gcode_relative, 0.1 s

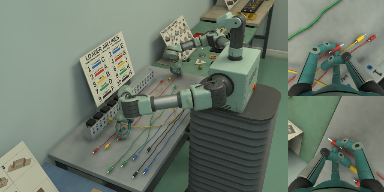R 529 -490 19, 0 -42 -91, 0 91 -42, 18, tips 0 28 100, 11 2 143, -11 3 144. L 529 286 19, 0 42 -91, 0 91 42, 19, tips 0 -28 102, 14 -2 145, -10 -4 143. Base. Camera -312 1406 1160, 43 -72 -54, -87 -49 -5

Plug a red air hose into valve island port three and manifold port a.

T1 G91 G1 X-0.9 Y0.3 Z5.1 A0.0 B0.0 C0.0 S3.1
T2 G91 G1 X-1.0 Y-0.4 Z5.5 A0.0 B0.0 C0.0 S4.2
